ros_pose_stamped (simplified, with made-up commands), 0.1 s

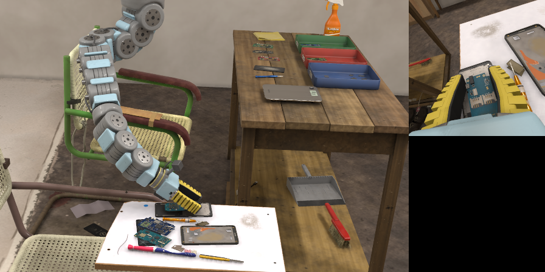R 680 235 25, -3 83 -56, 100 3 -1, 43. Base. Camera 2272 262 962, -91 -1 -41, -3 100 4
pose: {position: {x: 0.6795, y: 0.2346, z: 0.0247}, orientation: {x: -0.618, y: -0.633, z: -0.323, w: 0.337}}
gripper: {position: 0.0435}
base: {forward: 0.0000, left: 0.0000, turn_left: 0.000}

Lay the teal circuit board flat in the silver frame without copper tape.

pose: {position: {x: 0.6795, y: 0.2346, z: 0.0187}, orientation: {x: -0.618, y: -0.633, z: -0.323, w: 0.335}}
gripper: {position: 0.0378}
base: {forward: 0.0001, left: 0.0001, turn_left: 0.001}
